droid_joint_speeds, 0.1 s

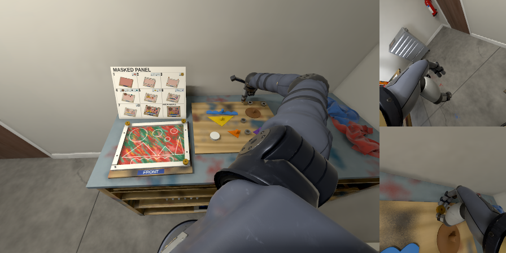R joints 21 86 -50 55 68 -40 61, 359 -829 931, 0 0 -100, 28 -96 0, 20, tips 15 29 124, 24 63 125, 6 64 125, -10 42 57, -22 42 51. L joints 99 69 -84 104 67 -90 64, 542 402 1184, -7 -3 -100, -85 -52 8, 52, tips 15 -13 124, 24 -80 125, 6 -80 125, -10 -40 66, -21 -40 59. Torso joints 789. Base. Head -46 49. Camera 105 -57 1497, 46 -47 -75, -72 -70 0

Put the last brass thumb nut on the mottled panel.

[0.10, 0.39, 0.14, 0.79, -0.18, -0.39, 0.28, 0.95, 0.000, 0.000, 0.000, -0.004, -0.013, -0.001, 0.000, 0.000, 0.000, 0.000, 0.000, 0.000, 0.000, 0.000, 0.000, 0.00, -0.02, 0.00, -0.02, 0.00, 0.00, 0.00, 0.46, 0.000, 0.000, 0.000, 0.000, 0.000, 0.000, 0.000, 0.000, 0.000, 0.000, 0.000, 0.000, 0.000, 0.000, 0.000, -0.001, 0.000, 0.000, 0.00, 0.00, 0.00]
